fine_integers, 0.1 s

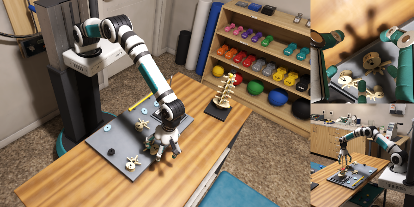R 703 -220 88, -5 0 -100, -99 9 5, 106, tips 0 -61 146, 58 -19 147, 36 49 147, -36 49 146, -58 -19 147. Base. Camera 943 -790 921, -35 65 -68, 84 54 8
70348,-21986,8796,20945,-22899,-614,10633,0,-6113,14644,5766,-1872,14672,3602,4939,14671,-3617,4941,14621,-5792,-1879,14655,0,0,0

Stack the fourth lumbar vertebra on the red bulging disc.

70210,-21985,7306,20946,-22898,-616,10598,0,-6130,14643,5800,-1875,14673,3578,4940,14670,-3600,4909,14621,-5825,-1882,14655,-19,-24,0
